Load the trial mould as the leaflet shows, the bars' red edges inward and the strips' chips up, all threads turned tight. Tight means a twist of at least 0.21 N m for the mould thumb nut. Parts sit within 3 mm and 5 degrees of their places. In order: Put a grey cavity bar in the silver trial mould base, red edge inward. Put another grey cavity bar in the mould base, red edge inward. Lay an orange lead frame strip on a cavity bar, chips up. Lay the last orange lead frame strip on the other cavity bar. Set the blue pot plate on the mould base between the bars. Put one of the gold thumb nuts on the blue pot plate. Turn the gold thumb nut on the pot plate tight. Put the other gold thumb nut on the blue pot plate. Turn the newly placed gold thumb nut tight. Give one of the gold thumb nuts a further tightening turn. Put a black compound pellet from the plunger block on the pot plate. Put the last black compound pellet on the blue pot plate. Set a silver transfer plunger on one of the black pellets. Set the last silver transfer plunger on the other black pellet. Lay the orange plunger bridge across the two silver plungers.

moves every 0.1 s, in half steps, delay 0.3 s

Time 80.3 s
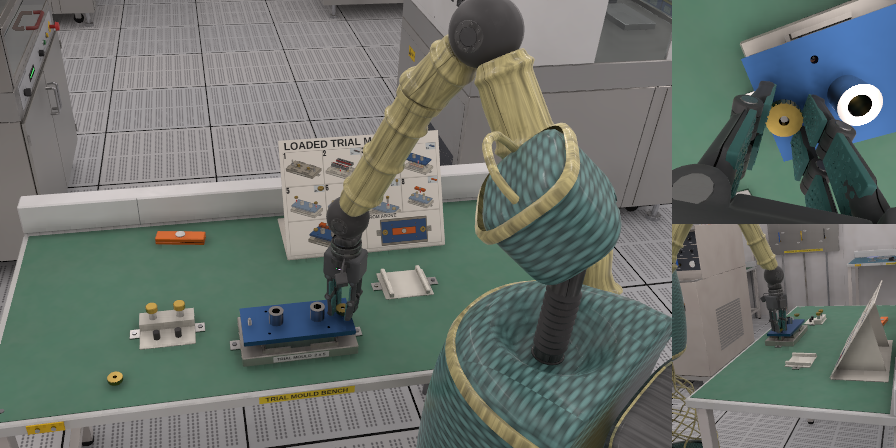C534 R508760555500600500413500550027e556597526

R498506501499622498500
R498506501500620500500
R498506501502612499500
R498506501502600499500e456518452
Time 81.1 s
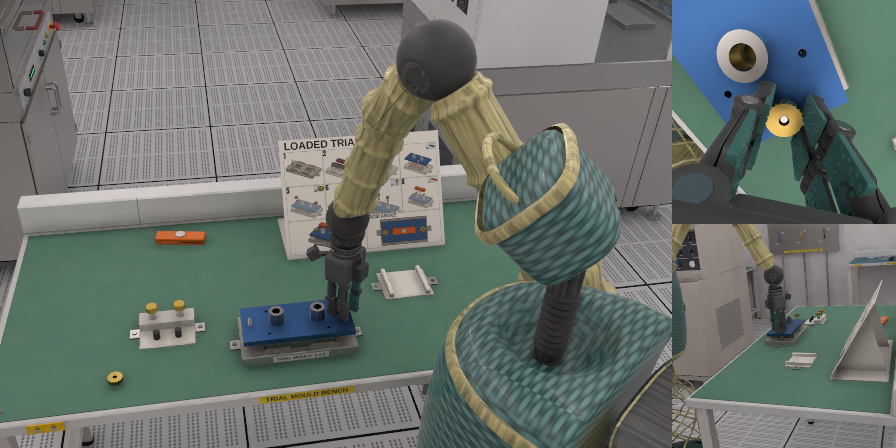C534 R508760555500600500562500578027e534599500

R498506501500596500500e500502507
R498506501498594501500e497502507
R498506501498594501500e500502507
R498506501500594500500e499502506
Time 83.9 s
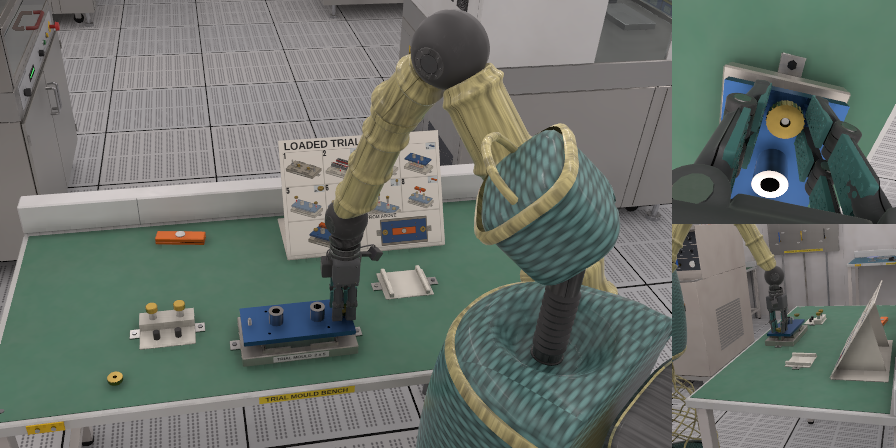C534 R508761555501600500524500403034e542597511

R502500499500380500500e556506569
R500500500500380500500
R500500500500380500500
R500500500500382500500
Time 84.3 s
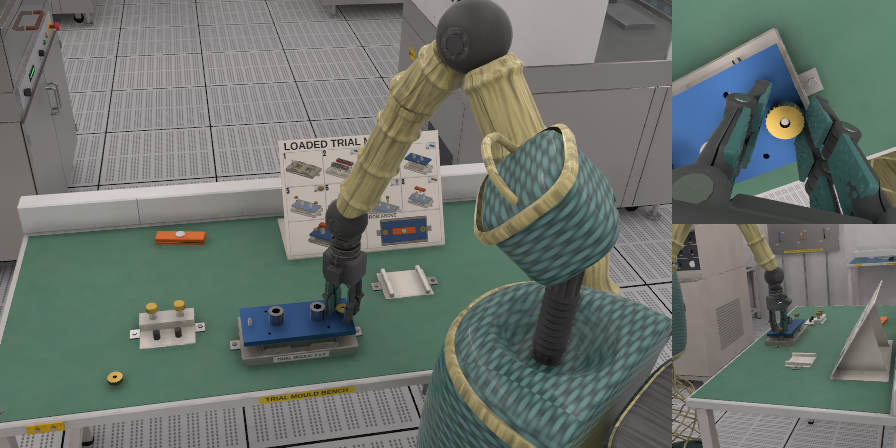C534 R508761555500600500591500459034e553597524

R499498498500380500500e561524577
R500500500500380500500
R503502501500380500500
R502500499500380500500
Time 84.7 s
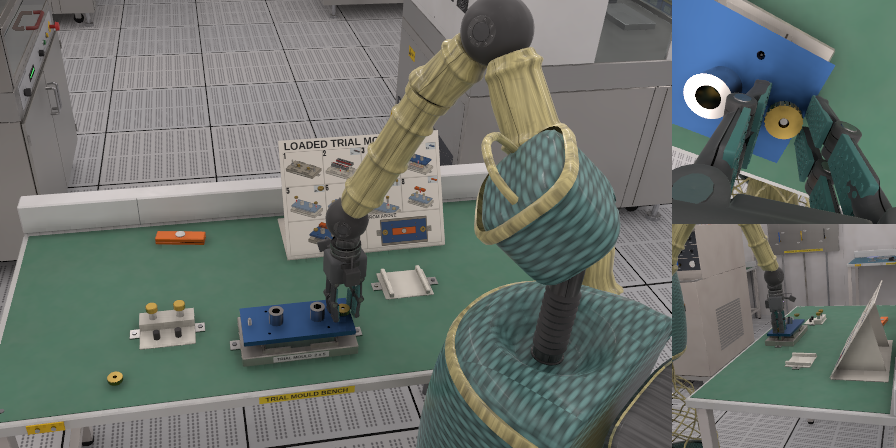C534 R508761555500600500589500546034e565600538

R499498498500382500500e565550579
R499500498498380501500
R501502502498382501500
R500500500500384500500
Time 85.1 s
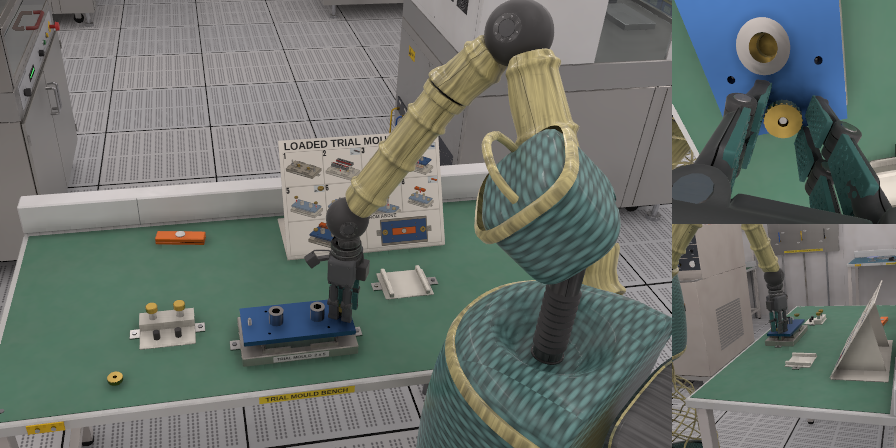C534 R508761555500600501520499598034e578607554

R498498497500384500500e543554553
R499500496500388500500
R503502501500390500500e535550541
R500500500500390500500
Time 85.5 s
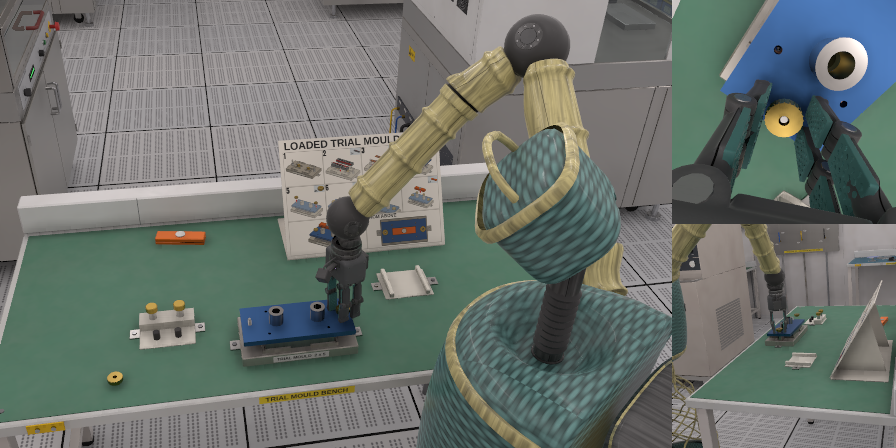C534 R508761555500600500437500577034e591618569

R499500498498390501500
R499500498498390501500e527542533
R502500499500392500500
R500500500500420500500
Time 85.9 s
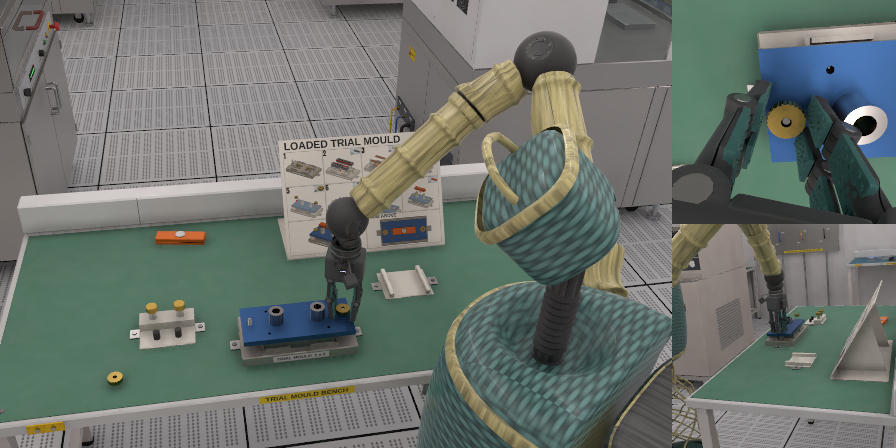C534 R508761555500600500400500506034e598629578

R499500498500462500500e509518510
hold
hold
R500500500500502500466
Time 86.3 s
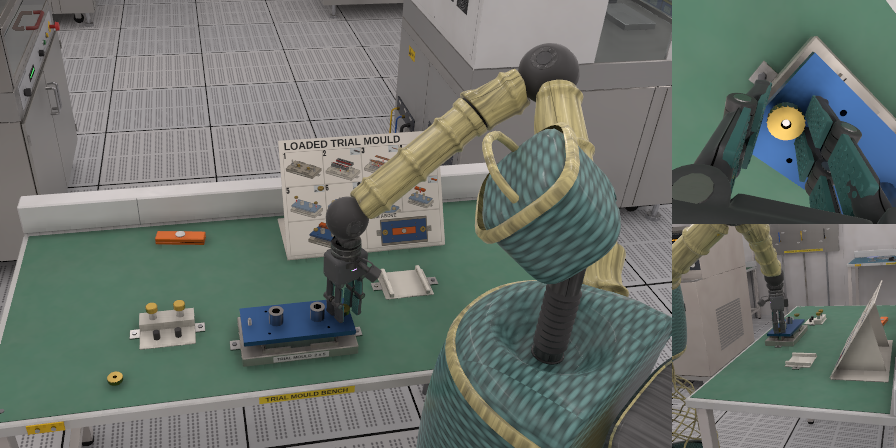C534 R508761555500600500422501437034e602636583

hold
R499500498500500500500
hold
hold
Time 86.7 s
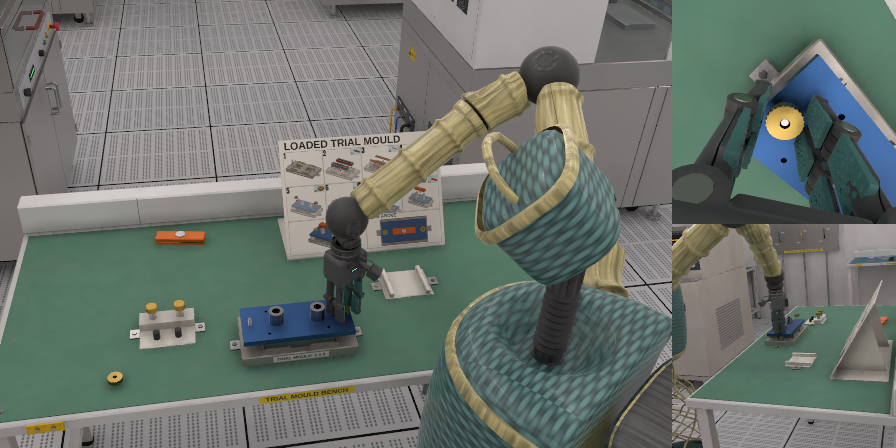C534 R508761555500600500425500434029e603637584

R502500499500528500500
R502500499500572500500
R500500500500600500500e482464476
R500500500502610499500e479464476
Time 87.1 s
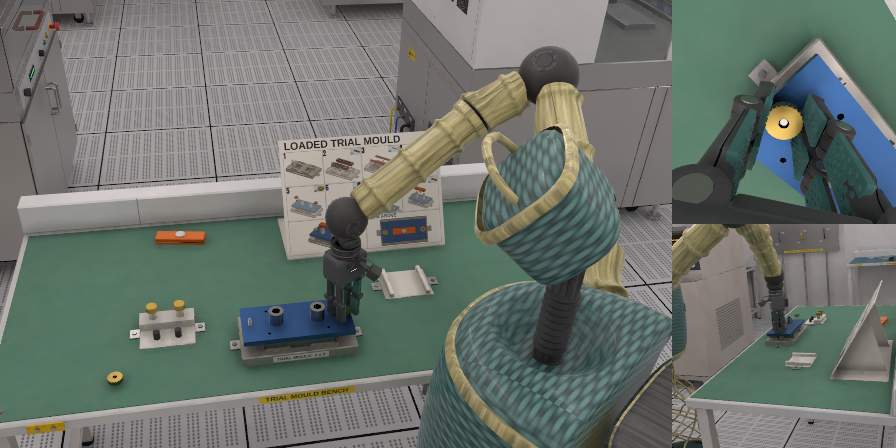C534 R507761555500600500425500434027e603637584

R500500500501612497500
R500500500499610498500
R502500499502610499500e468452459
R503500501501612497500
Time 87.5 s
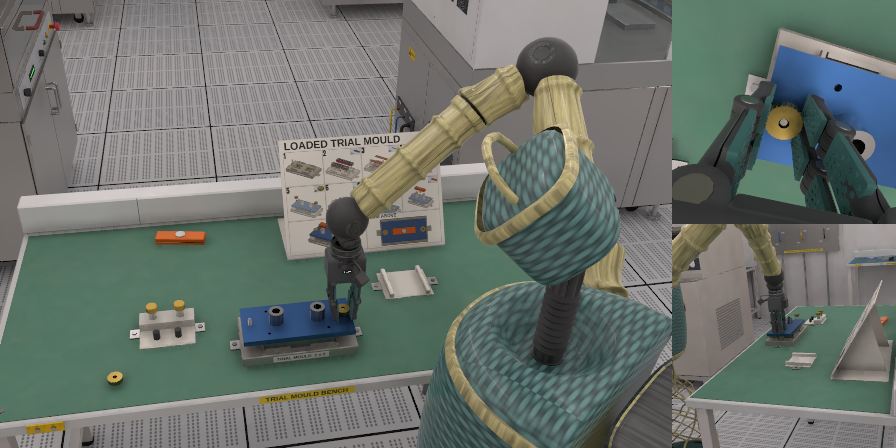C534 R507761555500600500400500493027e600631579

R503498501501614497500
R503498501501618497500e449444443
R502498499501620497500
R502498499501620497500e440446429
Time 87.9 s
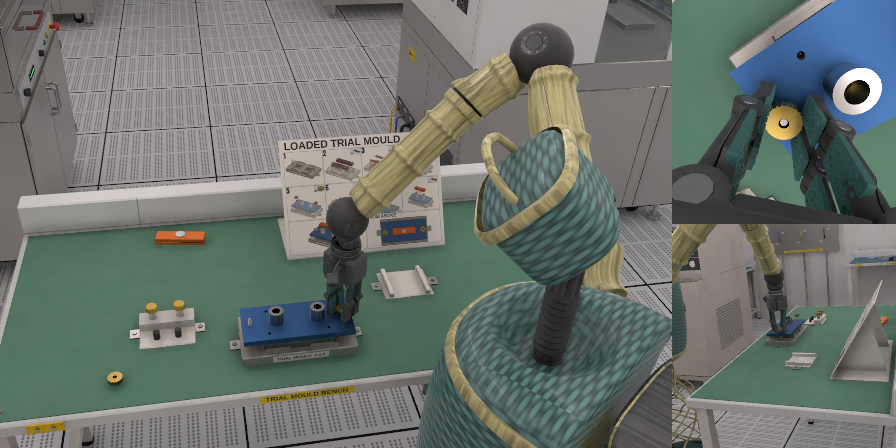C534 R507761555499600500427500568026e593621572

R502498499501620497500
R502498499501622497500e437456424
R502498499501622497500
R502498499499622498500
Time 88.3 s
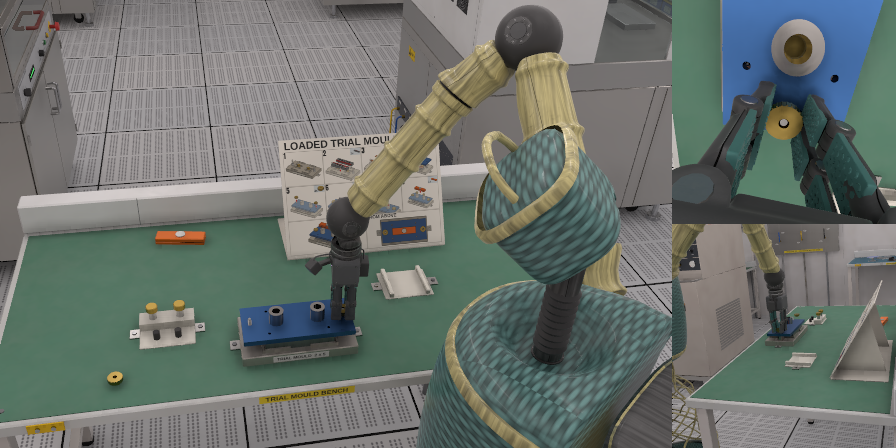C534 R507761555499600500506500600026e582609558

R502498499499620498500
R502498499501620497500e441478426
R500498500501620497500
R500498500502620499500
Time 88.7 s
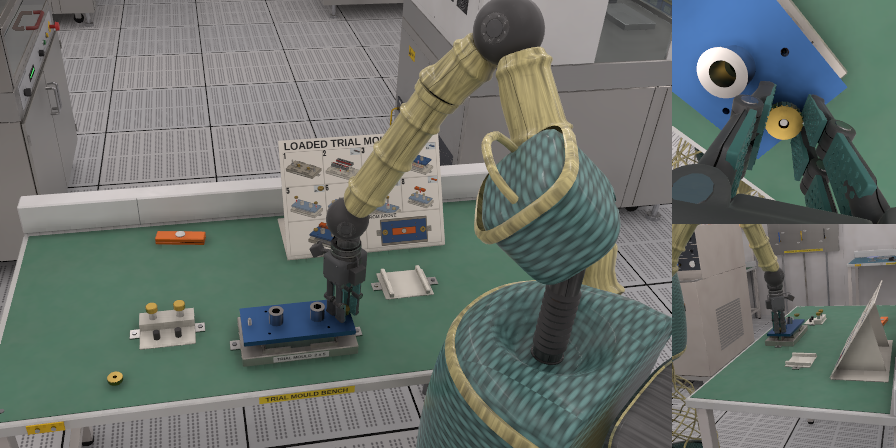C534 R507761555499600500582501557026e569601542

R500498500502620499500
R500498500501622497500e445496433
R500498500501620497500
R498498501500620500500
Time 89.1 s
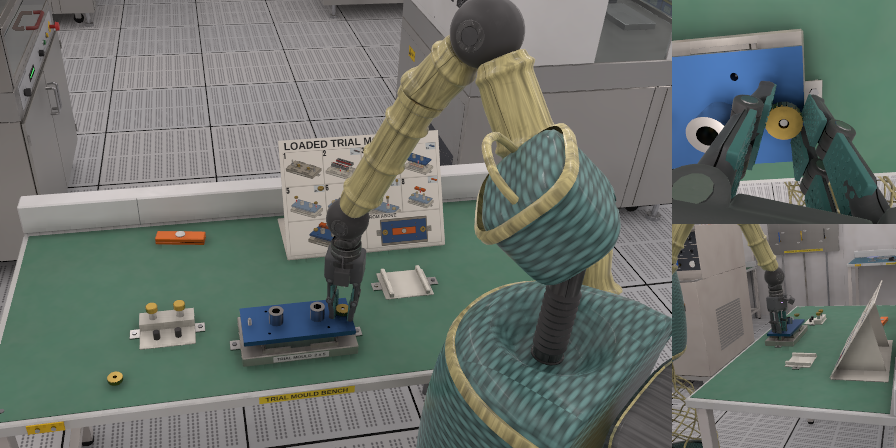C534 R508761555500600500596500472026e556597528

R498498501502620499500
R498498501502620499500e443508430
R498498501502614499500
R498498501500574500500
